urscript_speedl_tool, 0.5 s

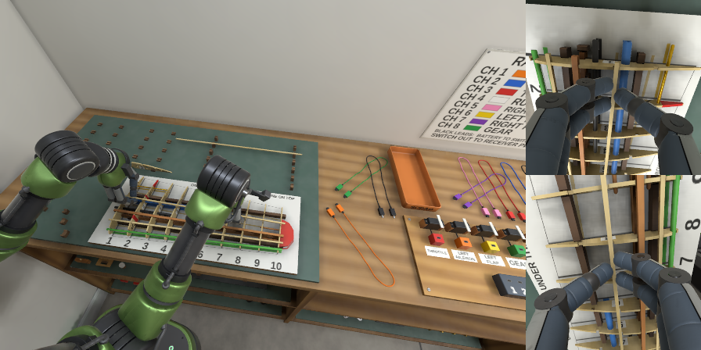R -50 571 312, -2 100 -5, -16 -6 -98, 0, tips 0 -9 146, 12 8 147, -12 9 146. L -347 569 361, -3 100 -5, 16 5 99, 0, tips 0 9 145, 12 -8 147, -12 -8 147. Base. Camera 650, 3 79 62, 100 -4 0

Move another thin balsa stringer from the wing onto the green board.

speedl(in_tool([0.046, -0.172, -0.024, 0.00, 0.00, -0.02]), a=5) # right
rq_move(255) # right
set_thumb([0.000, 0.000, 0.000]) # right
set_index([0.000, 0.000, 0.000]) # right
set_middle([0.000, 0.000, 0.000]) # right
speedl(in_tool([-0.047, 0.167, -0.021, 0.00, 0.00, -0.02]), a=5) # left
rq_move(255) # left
set_thumb([0.000, 0.000, 0.000]) # left
set_index([0.000, 0.000, 0.000]) # left
set_middle([0.000, 0.000, 0.000]) # left
set_base([0.000, 0.000, 0.000])
